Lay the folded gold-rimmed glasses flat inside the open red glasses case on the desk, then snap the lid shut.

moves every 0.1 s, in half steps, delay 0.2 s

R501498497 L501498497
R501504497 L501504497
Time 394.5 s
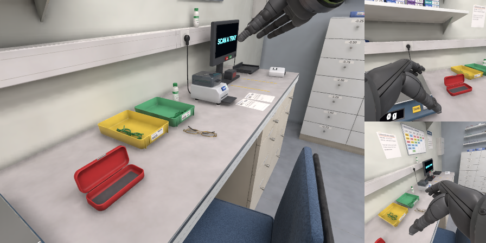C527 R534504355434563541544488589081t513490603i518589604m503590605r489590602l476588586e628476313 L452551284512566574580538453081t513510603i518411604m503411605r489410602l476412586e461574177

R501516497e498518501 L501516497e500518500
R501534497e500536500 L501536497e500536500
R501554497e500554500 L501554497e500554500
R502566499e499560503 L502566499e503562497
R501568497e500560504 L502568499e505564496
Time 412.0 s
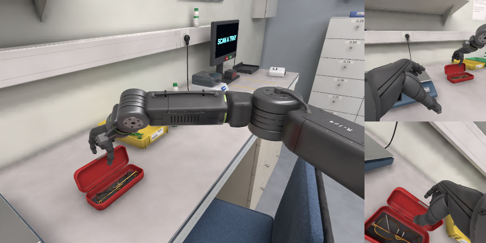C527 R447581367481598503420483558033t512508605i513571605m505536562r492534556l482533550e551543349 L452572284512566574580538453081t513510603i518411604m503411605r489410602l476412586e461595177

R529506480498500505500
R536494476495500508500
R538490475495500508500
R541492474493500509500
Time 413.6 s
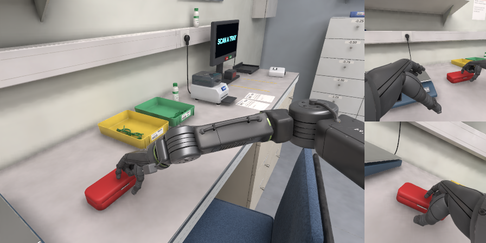C527 R465593354460591489426475562033t512508605i513571605m505536562r492534556l482533550e575552354 L452572284512566574580538453081t513510603i518411604m503411605r489410602l476412586e461595177

R508458493
R521426483
R535404474
R549392465
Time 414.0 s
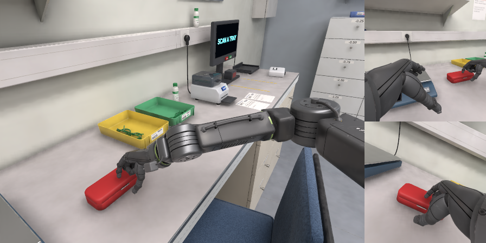C527 R466590353460591488426476563033t512508605i513571605m505536562r492534556l482533550e576552354 L452572284512566574580538453081t513510603i518411604m503411605r489410602l476412586e461595177

R555394460500500500500
R552410461
R544430469
R528456479
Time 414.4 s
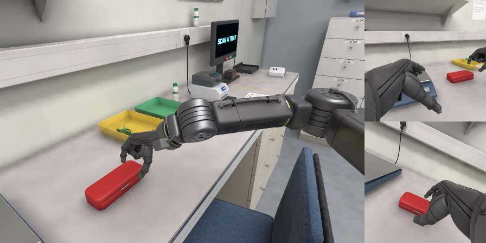C527 R473574348460591488426475563033t512508605i513571605m505536562r492534556l482533550e582546354 L452572284512566574580538453081t513510603i518411604m503411605r489410602l476412586e461595177

hold
hold
hold
hold
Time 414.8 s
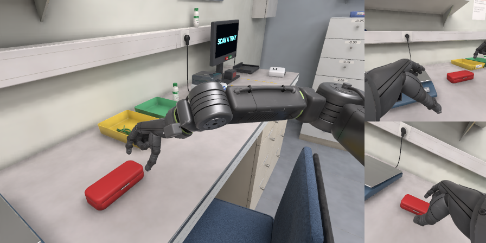C527 R478567345460591488426476563033t512508605i513571605m505536562r492534556l482533550e586544354 L452572284512566574580538453081t513510603i518411604m503411605r489410602l476412586e461595177

hold
hold
hold
hold
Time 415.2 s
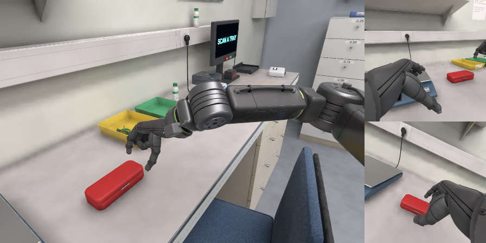C527 R478567345460591488426476563033t512508605i513571605m505536562r492534556l482533550e586543354 L452572284512566574580538453081t513510603i518411604m503411605r489410602l476412586e461595177

hold
hold
hold
hold
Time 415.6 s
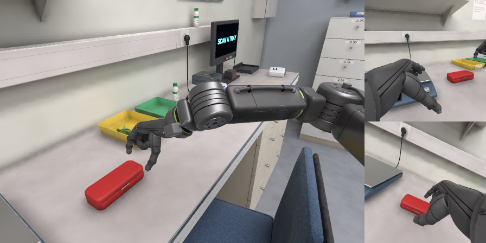C527 R478567345460591488426476563033t512508605i513571605m505536562r492534556l482533550e586543354 L452572284512566574580538453081t513510603i518411604m503411605r489410602l476412586e461595177

done
